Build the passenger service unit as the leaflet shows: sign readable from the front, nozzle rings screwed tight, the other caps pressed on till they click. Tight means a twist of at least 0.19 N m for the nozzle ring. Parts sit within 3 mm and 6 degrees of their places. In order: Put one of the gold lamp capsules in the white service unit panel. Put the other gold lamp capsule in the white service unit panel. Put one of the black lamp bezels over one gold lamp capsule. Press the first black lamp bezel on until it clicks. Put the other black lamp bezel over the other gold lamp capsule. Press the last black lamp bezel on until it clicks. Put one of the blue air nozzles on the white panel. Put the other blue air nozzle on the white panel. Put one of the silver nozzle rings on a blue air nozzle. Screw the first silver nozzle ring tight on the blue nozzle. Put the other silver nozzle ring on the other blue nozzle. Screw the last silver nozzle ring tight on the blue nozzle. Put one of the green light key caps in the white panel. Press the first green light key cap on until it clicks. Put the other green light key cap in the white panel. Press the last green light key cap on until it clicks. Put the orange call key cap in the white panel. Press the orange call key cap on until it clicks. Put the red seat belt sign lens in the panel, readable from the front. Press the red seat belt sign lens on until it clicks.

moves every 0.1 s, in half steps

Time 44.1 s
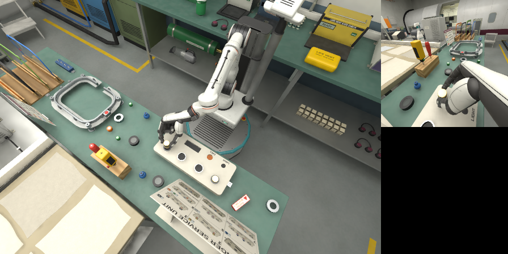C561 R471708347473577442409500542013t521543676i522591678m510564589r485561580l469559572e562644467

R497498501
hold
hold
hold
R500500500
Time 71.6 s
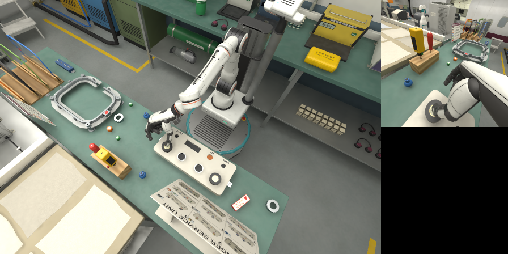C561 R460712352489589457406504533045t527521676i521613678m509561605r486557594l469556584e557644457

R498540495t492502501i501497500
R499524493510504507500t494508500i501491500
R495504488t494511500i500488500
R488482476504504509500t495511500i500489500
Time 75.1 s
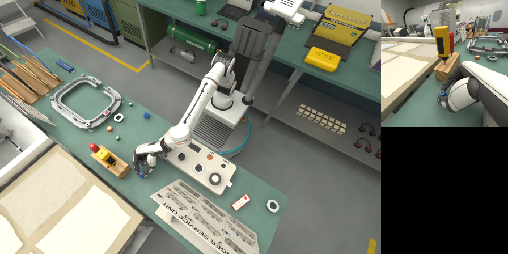C561 R441723313473577442410500543002t521548676i523583678m508562603r486557592l470556582e540655427

R501496503m501500495r500500496l501501496
R501488503m501500496r500500496l501501496
R504476502t502514496m500500496r500500496
R517462502500496500500m500500496r500501496l500501497
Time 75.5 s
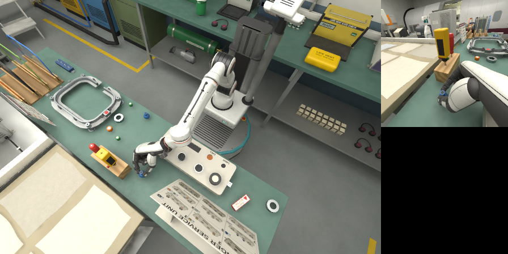C561 R441721313473577442410500543002t521549676i522582678m509562598r486557587l470557578e541655428

R536454505500494500500m500500496r500501496l500501497
R556450508499492502500m500500496r499501496l500501497
R574454509500488500500m500500496r499501497l500501497
R585460510500488500500m500500496r499501497
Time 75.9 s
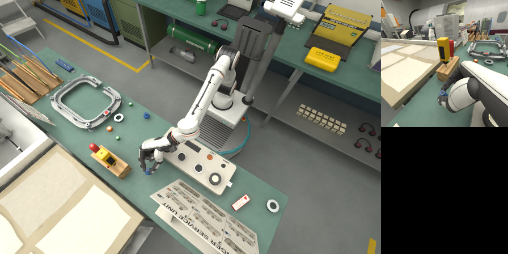C561 R450712314475577441408499538002t521549676i522582678m509562594r486558582l470558574e547650435

R588466509500488500500
R590472508501486498500m500501497r500502499l500501499
R590474508501484498500
R591476511501486498500
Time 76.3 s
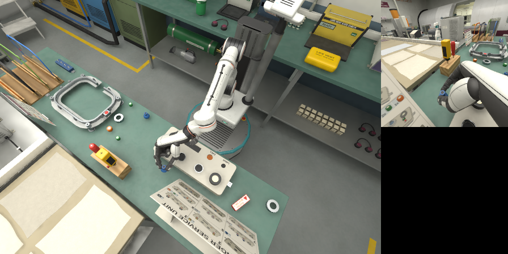C561 R472704315481576438404499528003t521549676i522582678m509563589r486560580l469560572e554646445

R591476511501486498500m500501500r499502499
R592478509501484498500
R592484509501486498500
R592492509501486498500
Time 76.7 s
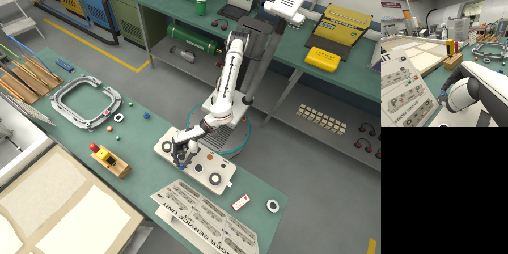C561 R490700317487577437402499519003t521549676i522582678m510564589r485561579l469560572e559645455

R588504507501486498500
R572520508499488497500
R551534506499492497500
R528536503501494498500
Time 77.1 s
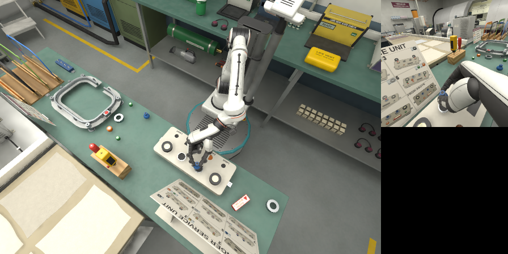C561 R509703318493576436401499511003t521549676i522582678m510564589r485561579l469560572e561644461

R510528503
R501514503
hold
R499498502
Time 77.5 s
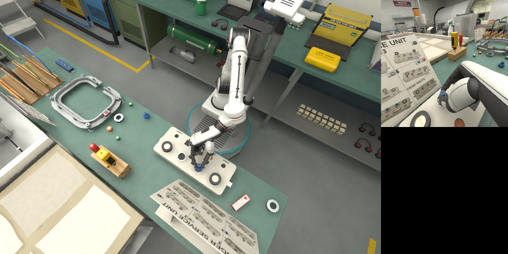C561 R510707318494577436400500509003t521549676i522582678m510564589r485561579l469560572e561644461

hold
hold
R502500501
R502502501
R500506500
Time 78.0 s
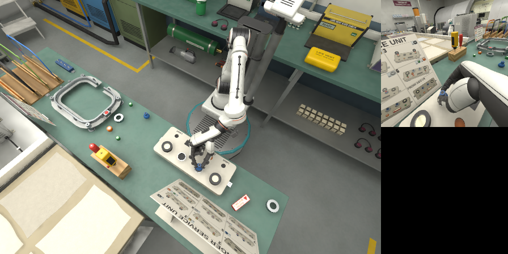C561 R511708318494577436400500509003t521549676i522582678m510564589r485561579l469560572e561644461

R499508502
R499510502
R499510502
R499510502
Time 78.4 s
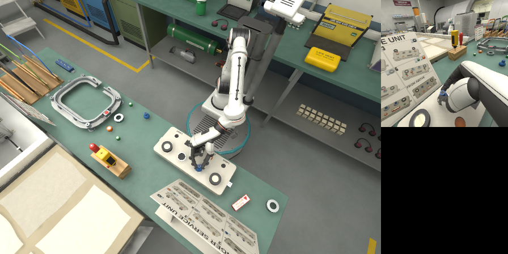C561 R510710318494577436400500509003t521549676i522582678m510564589r485561579l469560572e561644460

R501508503
R501504503
hold
R499500502
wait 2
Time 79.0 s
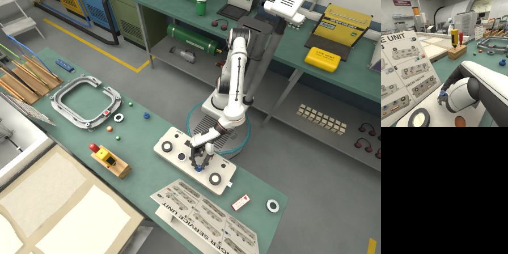C561 R511711318494577436400500509003t521549676i522582678m510564589r485561579l469560572e561644460

hold
Rt501507498i501493498
Rt500499500i500499500
Ri500501500
Rt500498500i500502500
Rt500498500i500502500
Rt500498500i499503500
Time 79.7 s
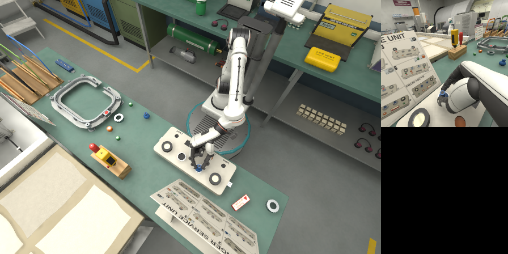C561 R511711318494577436400500509007t521546676i522585678m510564589r485561579l469560572e561644460

Rt500492500i499509500m500497504r500498505l501497503
Rt500490500i499511500m500499505l500498504
Rm499498511r500497510l501497508
Rm499501507r500500506l501499505
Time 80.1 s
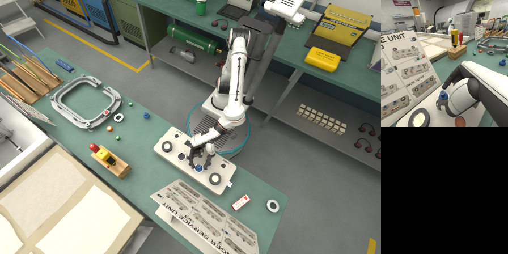C561 R511711318494577436400500509021t521536676i521596678m509562597r485558587l469557578e561644460

Rt501499500m500500504r500500505
Rm500500503r500500503l501500502
R499492502m500500503r500500503l500500502
R499482502m500500503l500500502
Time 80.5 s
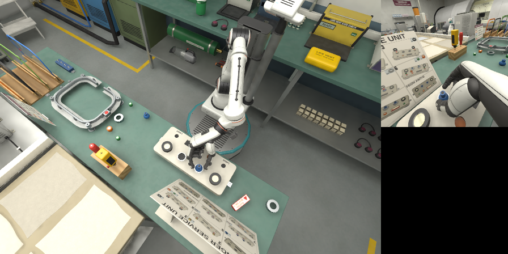C561 R511711318494577436400500509022t521536676i521597678m509562601r486558591l469556581e561644460

R495470509m500500503r500499502l500500503
R487460520500504500500m500500503
R471460539500508500500m500500503
R453476561500514500500r500500501l501499501
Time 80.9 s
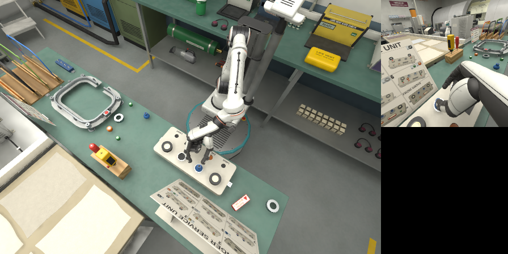C561 R506703324491577436401500514022t521536676i521597678m509561605r486557593l469556584e562644464

R443492576500516500500
R441500580500518500500
R442504578500520500500
R442506578500522500500
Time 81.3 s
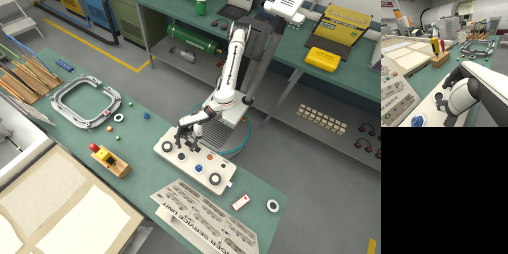C561 R495703339484576437403500525022t522536676i521597678m509561605r486557594l470555585e564644474

R441508580502524501500
R441508580502524501500
R441508580502524501500
R441508580502524501500
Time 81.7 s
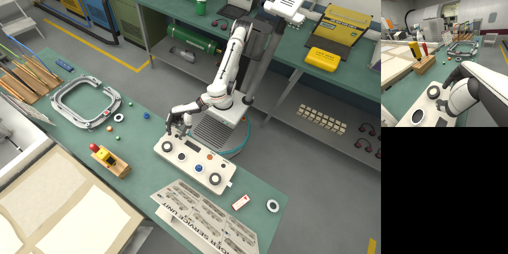C561 R480705359473576441410500543022t521536676i521597678m509561605r486557594l470555585e567645480

R441508580502524501500
R439508579502526501500
R440508577502526501500
R440508577502524501500
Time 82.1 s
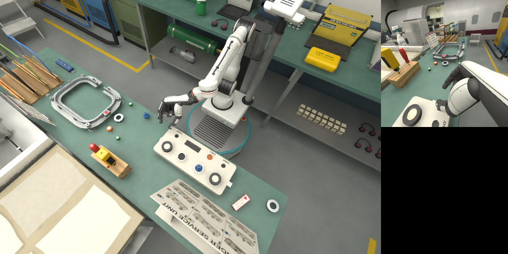C561 R467707376463577447418501558022t522536676i521597678m509561605r486557594l470555585e571646482

R441508580502524501500
R439508579502522501500
R438510578502522501500
R439512576502522501500
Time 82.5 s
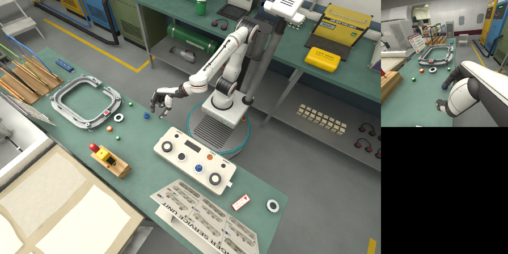C561 R453709394456577454428501570022t522536676i521597678m509561605r486557594l470555585e575646481

R444514570501520503500
R449514560501516503500
R461516545502512501500
R474518525502508501500
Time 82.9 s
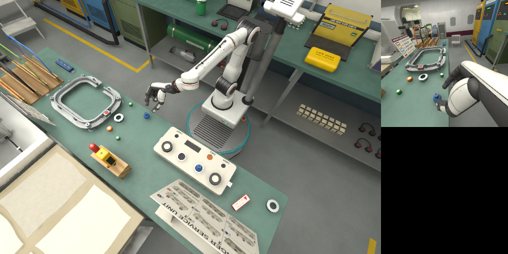C561 R443712406452577458435501576022t522536676i521597678m509561605r486557594l470555585e575646477

R486514511
hold
R499502502
hold
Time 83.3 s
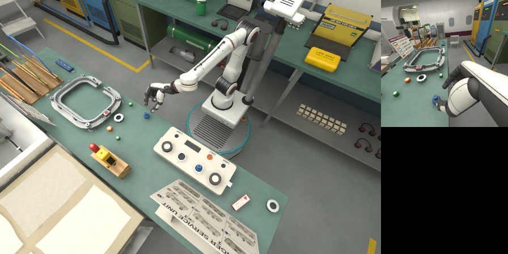C561 R442714406451577459436500577022t522536676i521597678m509561605r486557594l470555585e574646476

R500500500
hold
hold
R499500497
hold
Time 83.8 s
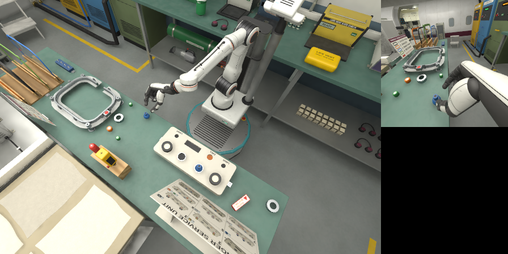C561 R442714406451577459436500577022t522536676i521597678m509561605r486557594l470555585e574645475

hold
hold
R492512494
R482524486
R478532482
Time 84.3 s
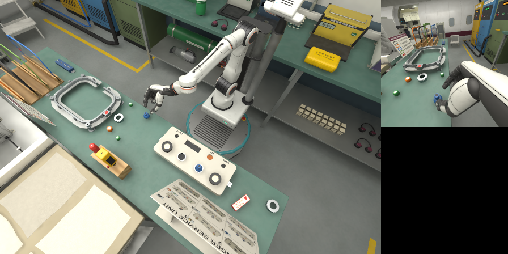C561 R440716404451577459436500577022t522536676i521597678m509561605r486557594l470555585e571645473

R478532482
R483526485
R488516492
R495506497
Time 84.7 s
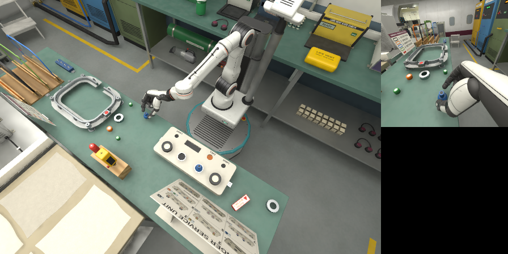C561 R436722401451577459436500577022t522536676i521597678m509561605r486557594l470555585e566644469

R498502499
hold
hold
Rt500502500i500497500
Rt500507500i500491500
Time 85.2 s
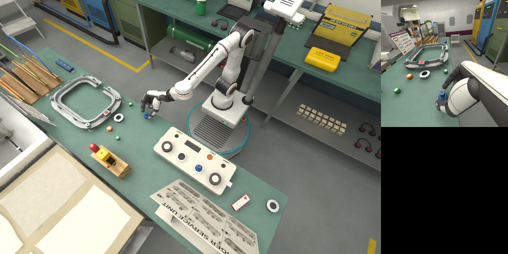C561 R436723401450577459436500577022t522536676i522597678m509561605r486557594l470555585e566644468

Rt500511500i501487500
Rt500510500i501487500
Rt500510500i501494499
Rt500505500i500497499
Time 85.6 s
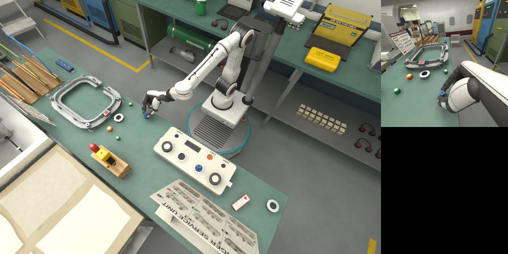C561 R436723401450577459436500577004t522547677i522584679m509562605r486557594l470555585e566644468

Rt500502499i501494498m499500499r500500499l500500499
Rt501506497i502487496m500500495r500500496l501500496
R502496501t501511496i503484495l501501496
R502488501t501513496i502487496m500500495r500500496l501501496
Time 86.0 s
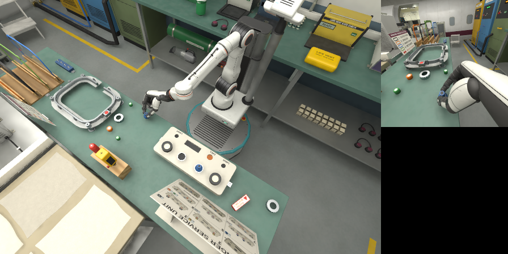C561 R436722401451577459436500577003t522547676i523581677m509562601r486557591l470556582e566644469

R503476499t501514496m500500495r500500496l501501496
R507458490500496500500r500500496
R517444480500490500500i502487496m500500496r500501496l501501497
R533440461500486500500m500500496r500501496l500501497
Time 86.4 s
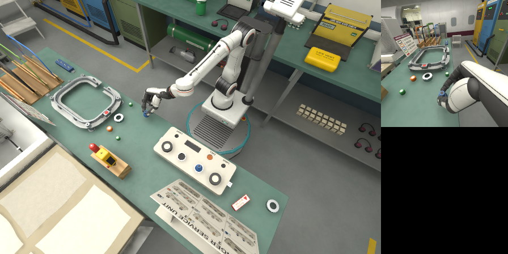C561 R437716399451577458434500576003t522547676i523581678m509562597r486557587l470557578e568644471

R547446443500484500500
R556456430500482500500m500500496r500501496l500501497
R559468424498480499500m500500496l500501497
R560476423498478499500
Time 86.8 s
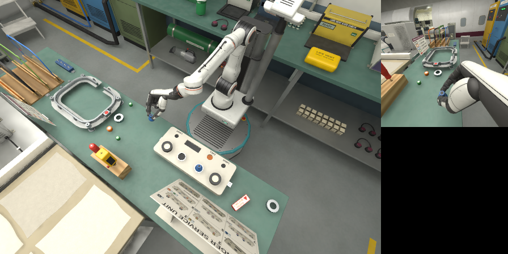C561 R450704384457577452425499566003t522547676i523581678m509562592r486558582l469558574e570645475

R561480424498478499500m500501497r499502498l500501498
R564484423498478499500
R562484422500476500500
R561486421501476498500
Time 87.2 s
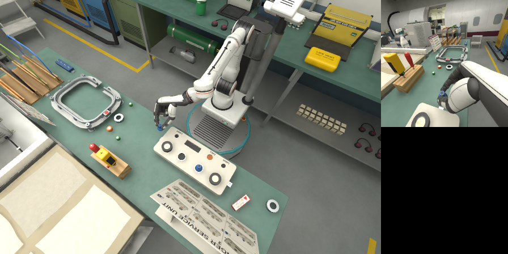C561 R464700367465577446415499553004t522547676i523581678m509563589r486560580l469559572e568645476

R563486420499478497500
R563488420498478499500
R562492422498478499500
R562500422498478499500
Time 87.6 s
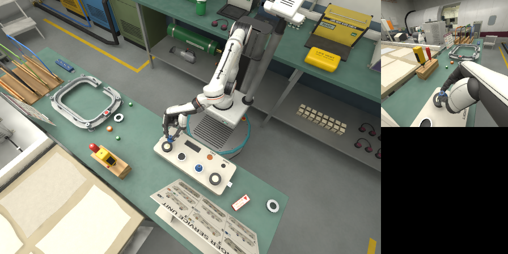C561 R478698349474577442408499539004t522547676i523581678m509563589r486560580l469559572e565644472

R559512424498480499500
R548528437498484499500
R534540455498486499500
R518540478
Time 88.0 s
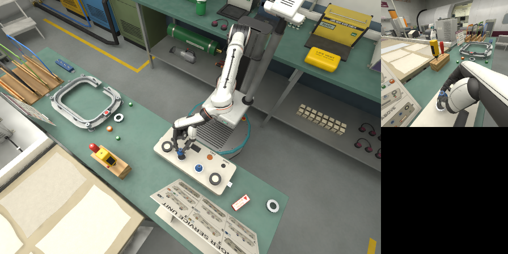C561 R488702336480577439404499530004t522547676i523581678m509563589r486560580l469559572e562644467

R506532492498496499500
R500516500
hold
Rt502514496i501488496m500501500r500501499
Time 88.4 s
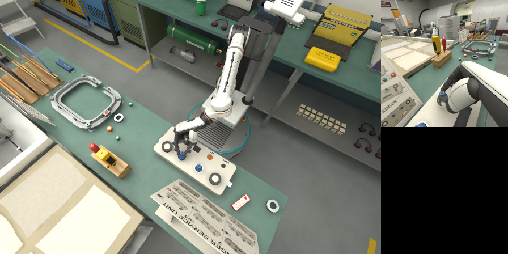C561 R490707334482577438404500527004t522547676i523581678m509563589r486560580l469559572e562644466

hold
hold
hold
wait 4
R497500501
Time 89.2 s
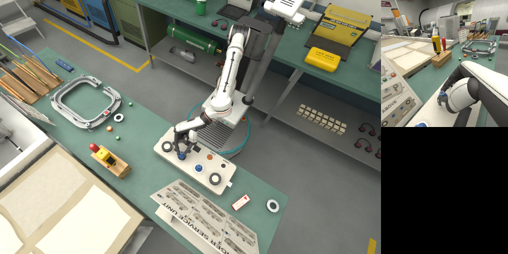C561 R490707334483577438404500527004t522547676i523581678m509564589r486561579l469559572e562644466

R496504500
R497508501
R499510502
R502510501
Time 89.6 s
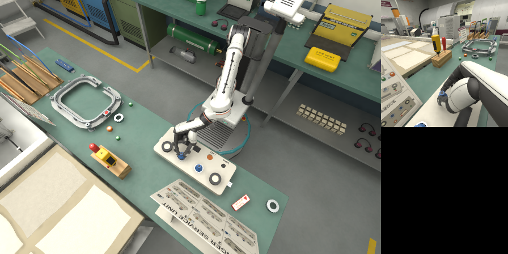C561 R489709333483577438404500527004t522547676i523581678m509564589r486561579l469559572e562644465

R502510501
R499510502
R499506502
R499502502
